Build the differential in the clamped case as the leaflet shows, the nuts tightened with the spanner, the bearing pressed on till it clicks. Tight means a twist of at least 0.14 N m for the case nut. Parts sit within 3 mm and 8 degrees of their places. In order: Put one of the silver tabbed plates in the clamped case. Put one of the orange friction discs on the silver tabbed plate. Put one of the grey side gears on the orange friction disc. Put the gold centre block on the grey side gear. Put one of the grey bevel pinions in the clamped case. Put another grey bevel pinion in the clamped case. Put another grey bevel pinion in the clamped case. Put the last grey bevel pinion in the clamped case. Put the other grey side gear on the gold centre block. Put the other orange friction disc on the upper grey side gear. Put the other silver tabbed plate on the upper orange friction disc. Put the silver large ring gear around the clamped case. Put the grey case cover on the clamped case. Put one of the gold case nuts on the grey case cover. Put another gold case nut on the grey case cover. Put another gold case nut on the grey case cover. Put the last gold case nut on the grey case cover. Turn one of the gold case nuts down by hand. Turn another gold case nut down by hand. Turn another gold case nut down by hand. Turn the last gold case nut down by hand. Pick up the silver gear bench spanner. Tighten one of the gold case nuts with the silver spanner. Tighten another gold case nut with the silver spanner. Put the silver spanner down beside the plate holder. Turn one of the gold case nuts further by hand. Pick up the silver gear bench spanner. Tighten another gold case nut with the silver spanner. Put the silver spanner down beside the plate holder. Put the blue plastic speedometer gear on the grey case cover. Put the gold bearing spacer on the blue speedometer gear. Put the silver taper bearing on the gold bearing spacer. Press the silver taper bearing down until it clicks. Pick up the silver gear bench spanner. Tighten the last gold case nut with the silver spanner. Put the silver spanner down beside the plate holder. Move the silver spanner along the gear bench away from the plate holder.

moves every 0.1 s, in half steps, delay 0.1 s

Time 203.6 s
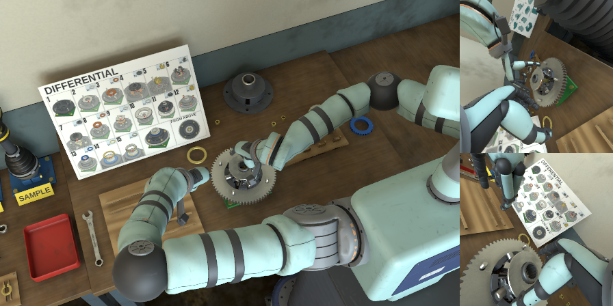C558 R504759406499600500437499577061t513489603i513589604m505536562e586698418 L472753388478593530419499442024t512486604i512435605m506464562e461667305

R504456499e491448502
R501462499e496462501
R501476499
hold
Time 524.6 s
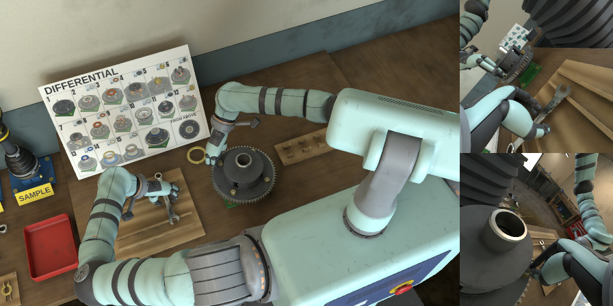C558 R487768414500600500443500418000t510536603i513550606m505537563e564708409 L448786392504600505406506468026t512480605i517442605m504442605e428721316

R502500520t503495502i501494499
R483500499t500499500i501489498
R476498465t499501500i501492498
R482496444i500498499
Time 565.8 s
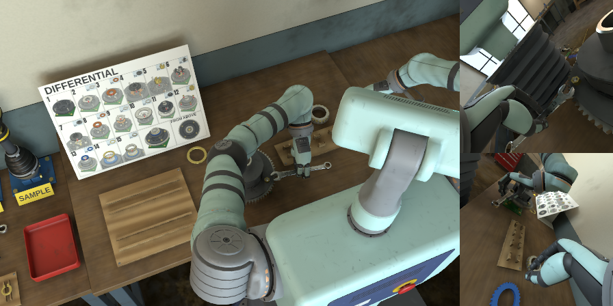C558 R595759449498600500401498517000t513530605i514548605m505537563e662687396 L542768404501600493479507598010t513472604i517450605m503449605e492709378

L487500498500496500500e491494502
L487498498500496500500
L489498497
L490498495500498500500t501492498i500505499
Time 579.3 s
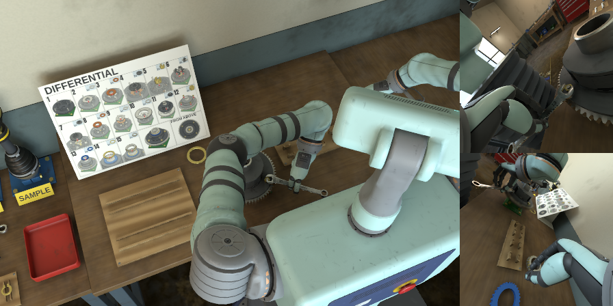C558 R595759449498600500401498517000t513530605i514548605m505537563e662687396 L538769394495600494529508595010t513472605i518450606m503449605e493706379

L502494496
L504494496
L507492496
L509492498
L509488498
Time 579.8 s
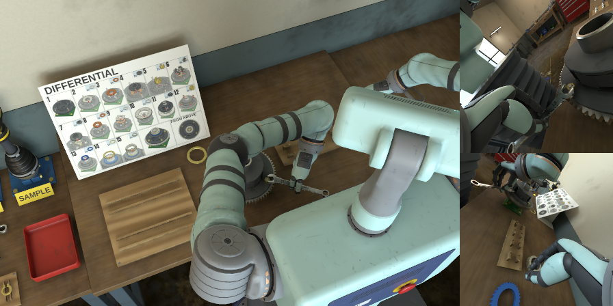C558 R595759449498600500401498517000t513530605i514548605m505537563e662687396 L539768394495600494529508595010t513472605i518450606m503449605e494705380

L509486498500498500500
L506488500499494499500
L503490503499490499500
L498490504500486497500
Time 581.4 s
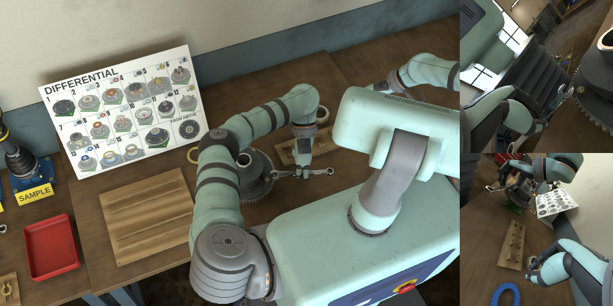C558 R595759449498600500401498517000t513530605i514548605m505537563e662687396 L541762400503600493493508599010t513472605i518450606m503449605e488702381

L499494501
L499496499500498500500
hold
hold
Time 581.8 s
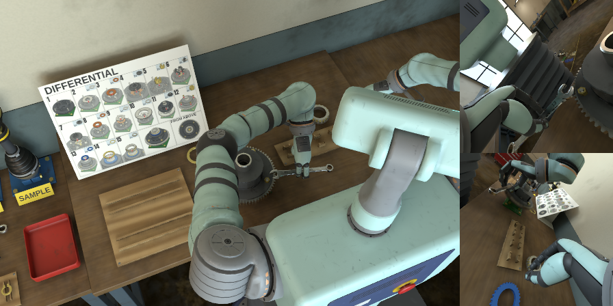C558 R595759449498600500401498517000t513530605i514548605m505537563e662687396 L541761400504600492489508599010t513472605i518450606m503449605e487702381

hold
L494490500501494499500
L490482501501488499500
L483472505500482500500
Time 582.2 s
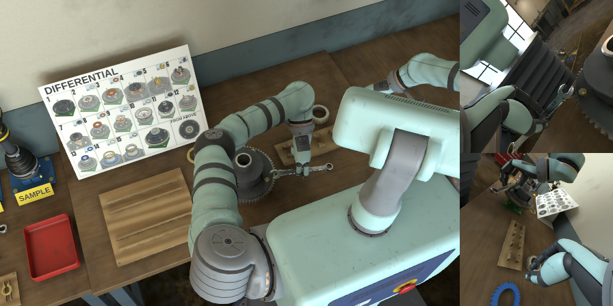C558 R595759449498600500401498517000t513530605i514548605m505537563e662687396 L540760401505600493485508599010t513472605i518450606m503449605e485702381

L477462507500474500500
L474456507500470500500
L471458507500468500500
L470462508500466500500
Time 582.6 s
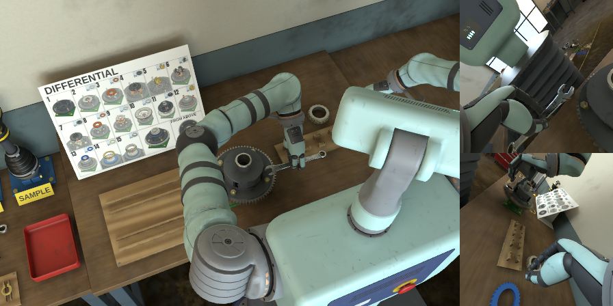C558 R595759449498600500401498517000t513530605i514548605m505537563e662687396 L535752403506600494464507593010t513472605i518450606m503449605e474698380

L467468511499464501500
L460476512499456501500
L453482513500450500500
L447484513500448500500
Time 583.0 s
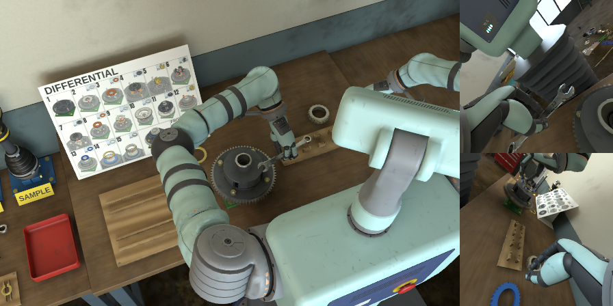C558 R595759449498600500401498517000t513530605i514548605m505537563e662687396 L527747406506600496436507576010t513472605i518450606m503449605e460696376

L445486514500446500500
L445488514500446500500e434494462
L446490511500446500500e436492458
L446492503500444500500
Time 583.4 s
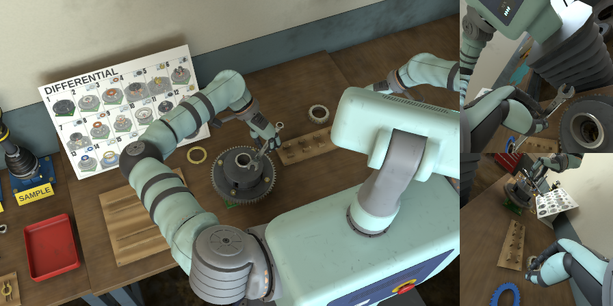C558 R595759448498600500401498517000t513530605i514548605m505537563e662688396 L515745410507600499410507544010t513472605i518450606m503449605e445695368

L444496497500444500500
L442500490500446500500
L441502485500446500500
L441502485500446500500
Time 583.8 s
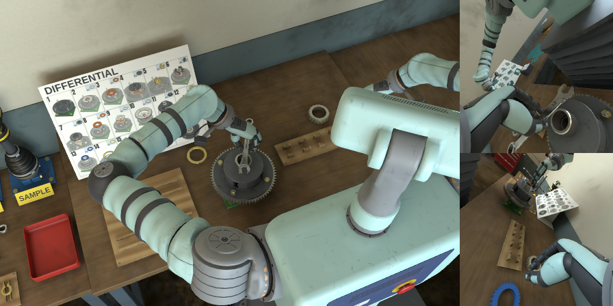C558 R595759448498600500401498517000t513530605i514548605m505537563e662687395 L502745409507600502400507503010t513472605i518450606m503449605e432694354

L441502485500446500500
L443504484500446500500
L443504484501446499500
L443506484500446500500
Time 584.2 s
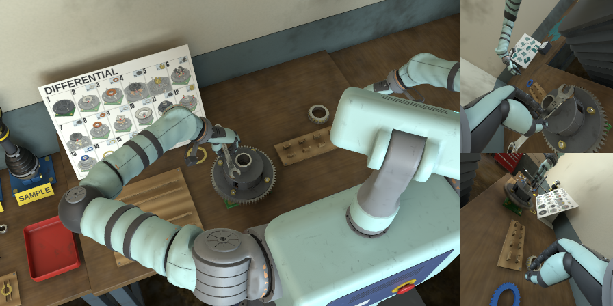C558 R595759448498600500401498517000t513530605i514548605m505537563e662688396 L490746406505600505408507462010t513472605i518450606m503449605e422691339

L444508483500446500500
L447512483500446500500
L449516482500444500500
L452520479500444500500
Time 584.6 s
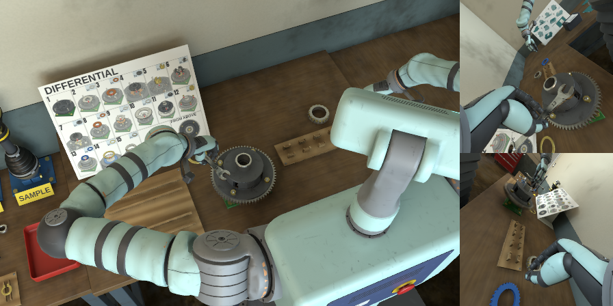C558 R594759448498600500401498517000t513530605i514548605m505537563e662688396 L478749403503600507432507427010t513472605i518450606m503449605e417688327

L452522479500446500500
L452524479500446500500
L453524478501444501500
L454524479500444503500
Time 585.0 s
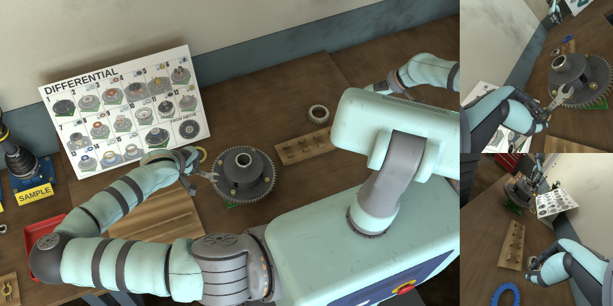C558 R594759448498600500401498517000t513530605i514548605m505537563e662688396 L467755398500600508467507406010t513472605i518450606m503449605e416692316

L453524480500444500500
L452524479500444500500
L453524478500444500500
L454526479500444503500
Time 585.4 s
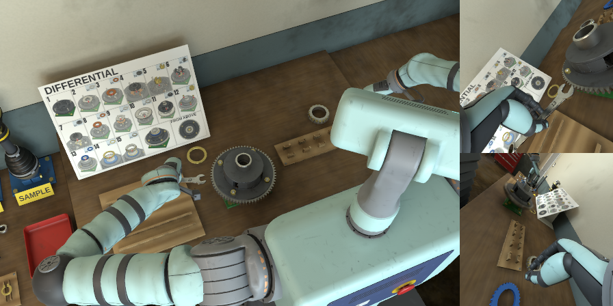C558 R594759448498600500401498517000t513530605i514548605m505537563e662688396 L457761394498600507508507401010t513472605i518450606m503449605e417699309

L453526480500444503500
L452524479499444501500
L450522477500444500500
L447520477500444500500
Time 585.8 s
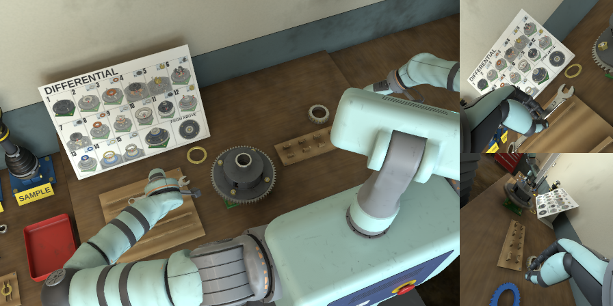C558 R594759448498600500401498517000t513530605i514548605m505537563e662688396 L446766390495600505548507413010t513472605i518450606m503449605e419705306

L446520476499444501500e509522498
L443518473499444501500
L443514473499444501500
L443514473499444501500
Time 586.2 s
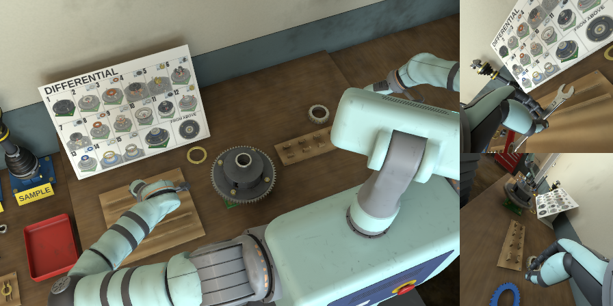C558 R594759448498600500401498517000t513530605i514548605m505537563e662688396 L433771384493600503580507440010t513472605i518450606m503449605e421710304

L443514473499444501500
L443514473499444501500
L442514474499444501500e508518509
L443514476499444501500
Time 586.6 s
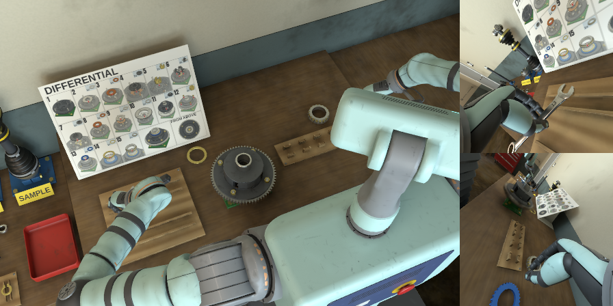C558 R594759448498600500401498517000t513530605i514548605m505537563e662688396 L421774378493600499597507478010t513472605i518450606m503449605e423714304

L443514476500446500500
L442518474500450500500t500491497m500501500
L442520474500454500500
L443522473500462500500
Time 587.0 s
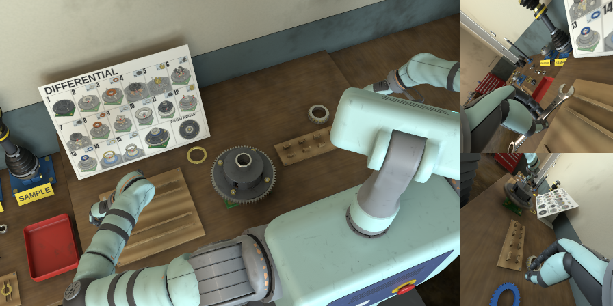C558 R594759448498600500401498517000t513530605i514548605m505537563e662688396 L408779373494600497598507517009t513472604i518450606m503449605e425718306

L446522476499470501500
L456524481499478501500
L470524487500486500500
L485522492500492500500
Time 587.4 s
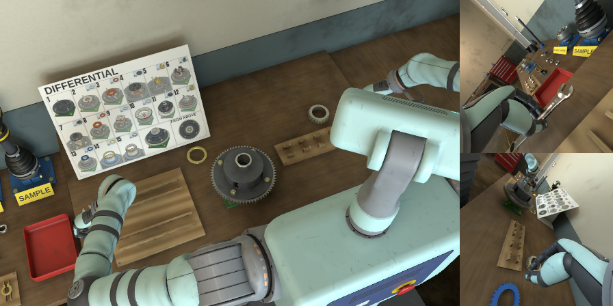C558 R594759448498600500401498517000t513530605i514548605m505537563e662688396 L398785369494600495594507534009t513472604i518450606m503449605e426719308

L496520496
L500514497
L501508499
L501502499
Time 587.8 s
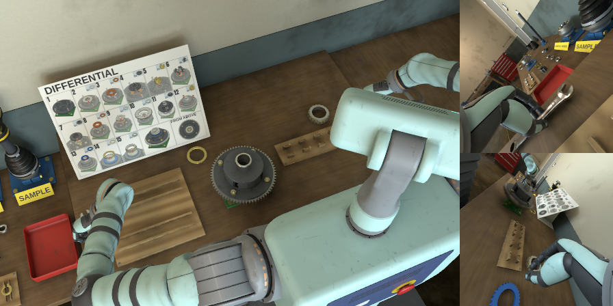C558 R594759448498600500401498517000t513530605i514548605m505537563e662688396 L397789369494600495593507535009t512472604i518450606m503449605e427721309

Lt501493498m500502499
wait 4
L501498499
hold
hold
L501500499t501496499i500503499m500501499
Lt499500500i500501500m500501500
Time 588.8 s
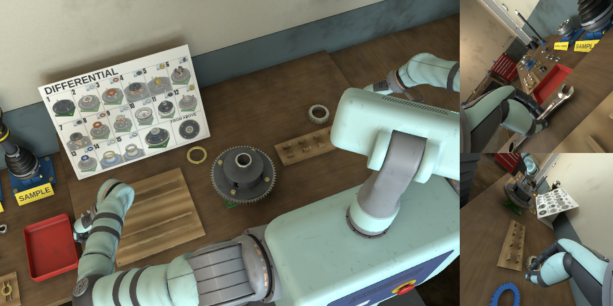C558 R594759448498600500401498517000t513530605i514548605m505537563e662688396 L397789369494600495593507535010t513471604i518449606m503448605e427721309

Lt500501500i500499500m500499500
Lt500502500i500499500m500498500
Lt500503500i500498500m500498500
L501498499t500504501i500498500m500497500
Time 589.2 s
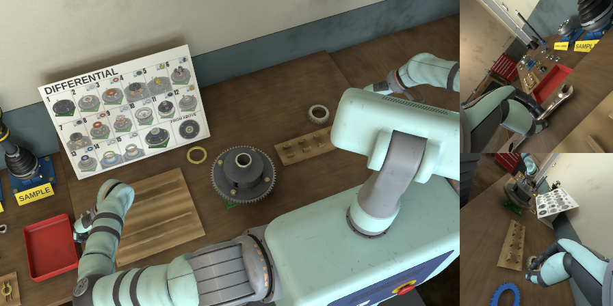C558 R594759448498600500401498517000t513530605i514548605m505537563e662688396 L397789369494600495593507535012t513472604i518447606m503446605e427721309

Lt500511501i500492499m500493500
Lt500512500i500493499m500495499
Lt500512500i500495499m500497500
Lt500510500i500499500
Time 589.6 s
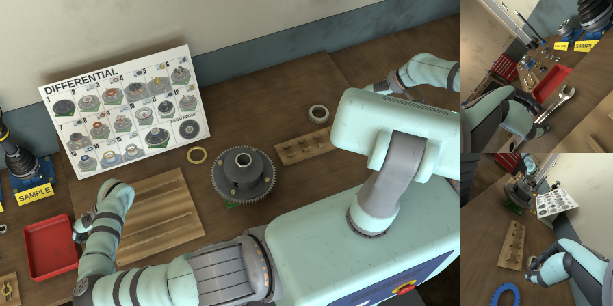C558 R594759448498600500401498517000t513530605i514548605m505537563e662688396 L397789369494600495593507535027t512481604i518440605m503441605e427721309

hold
Lm501500500
Lt501503501
hold
Lt501501501
Rt499499500i500503501
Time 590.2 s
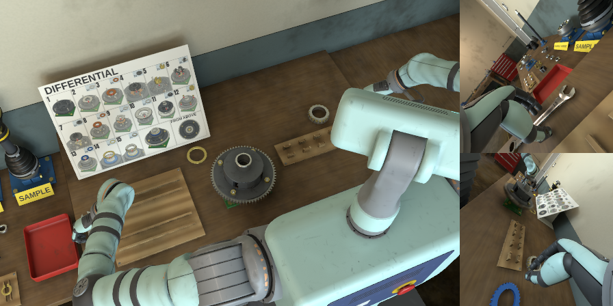C558 R595759448498600500401498517000t513530605i514548605m505537563e662688396 L398788369494600495593507535031t513484605i518440605m504440605e427721309

Rt499491501i500510502m500500507 Lt501501500
Rt499478502i500519503m499509527 Lt501500500
Rt500472501i501532500m498534540
Rt501472498i503525499m499546533 Lt501499500
Rt501480497i504516498m500538515
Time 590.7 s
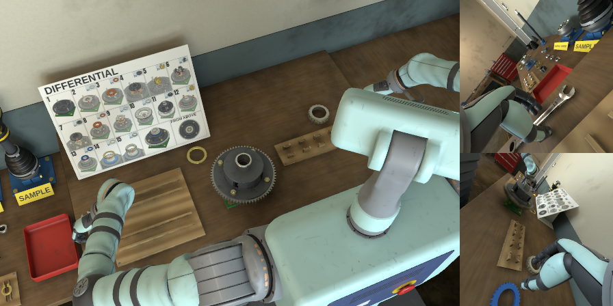C558 R595759448498600500401498517046t512507607i514575608m503555599e662688396 L398788369494600495593507535031t513484604i518440605m504440605e427721309

Rt500487497i503511497m500518502 Lt501498500
Rm500512499
hold
Lt501497501
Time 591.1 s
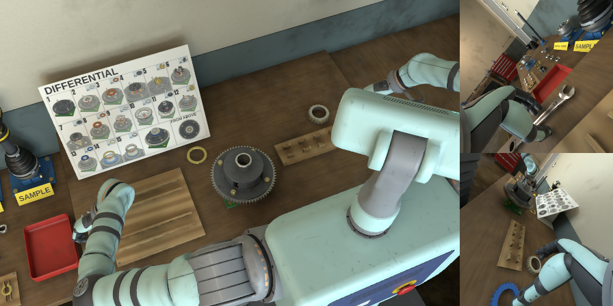C558 R595759448498600500401498517081t513491604i517587605m503586606e662688396 L398788369494600495593507535030t513483604i518440605m504440605e427721309

R500504500t500501500i500501500m500500499 L499492499
R503514503t500501500m500499500 L499480499t501497500e493486498
R508530509 L503466500500504500500
R513552518 L511458503500514500500t499500499
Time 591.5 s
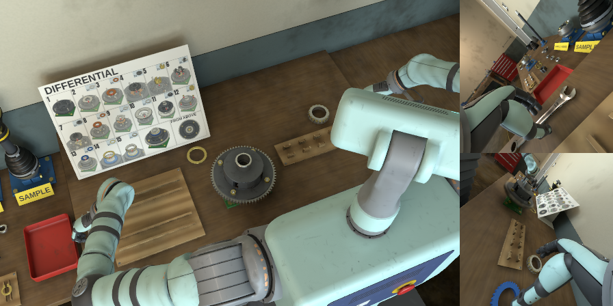C558 R595761449498600500401498517081t513491604i517588605m503588605e661691396 L398786369494600495594507535027t513481605i518440605m504440605e426719308

R516566521 L525462510501530499500
R517570522 L540468518500548497500
R516560521 L548474524500562497500
R511540512 L552478526502566496500
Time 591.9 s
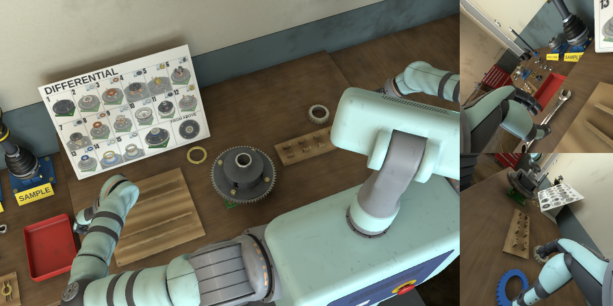C558 R598776454497600500401498516081t513491603i517588604m503588605e656702398 L404778372494600497600506507027t513481604i518441605m504440605e423714303

R504520504 L552478526502566496500
L552476526502566496500
L552478526500566494500e485462489
R501496499 L551478527499566496500e485460495
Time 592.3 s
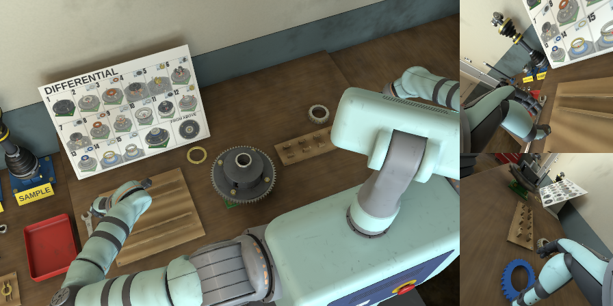C558 R599781456498600500401498517081t513491603i517588604m503588605e655705398 L416774378496600500591504459028t512481604i518441605m504440605e420707299

L551476527499566496500
L552476528499568496500
L551476527499566496500
L550476525499564496500
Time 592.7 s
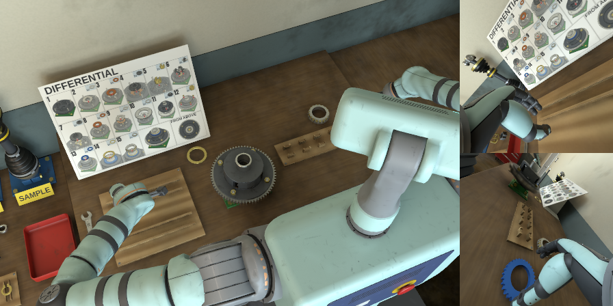C558 R599781456498600500401498517081t513491603i517588604m503588605e655705398 L427770385498600500560501420028t512481604i518441605m504440605e418700299

L541480522502554496500
L529486514500538497500
L516490509500522497500
hold
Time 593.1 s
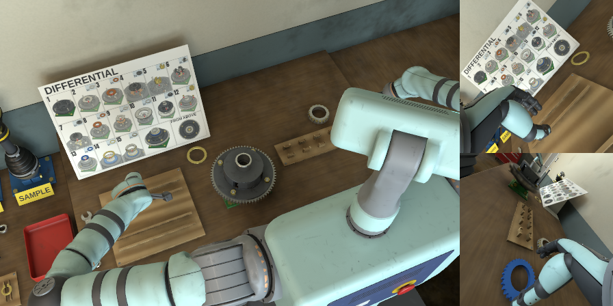C558 R599781456498600500401498517081t513491603i517588604m503588605e655705398 L435766389499600500528500404028t512481604i518441605m504440605e417696301

L501496499
L500496497500500500500
hold
hold
R501508499
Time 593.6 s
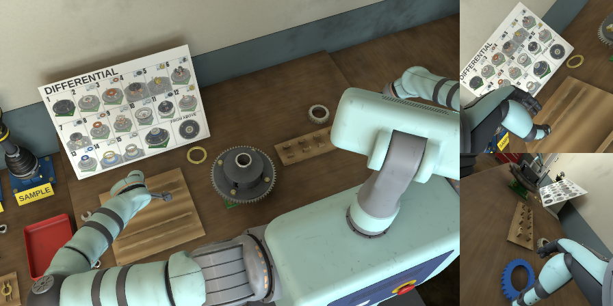C558 R599781456498600500401498517081t513491603i517588604m503588605e655704398 L435766389500600500527500404028t512481604i518441605m504440605e417696301

R501520499
R501526499e488514505
R501528499 L501498499
R501524499
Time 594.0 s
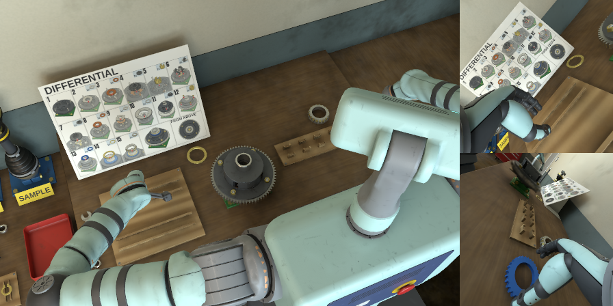C558 R600785456498600500401498517081t513491603i517588604m503588605e653708398 L435766389500600500527500404028t512481604i518441605m504440605e417696301

R500518497
hold
hold
hold
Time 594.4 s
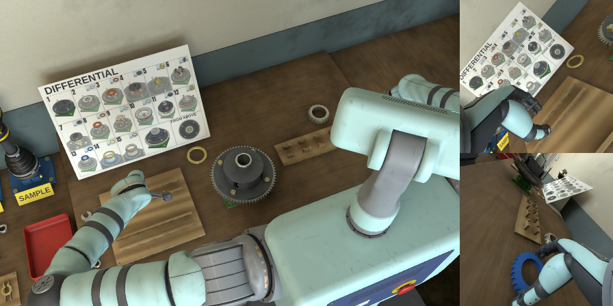C558 R600789456498600500401498517081t513491603i517588604m503588605e652710398 L435766389500600500527500404028t512481604i518441605m504440605e417696301

R501498499t500509501i500493501m500495500
Ri500488501m500489500
Ri500494500m500490500
Rt500505500i500497500m500495500
Rt500505501m500501500
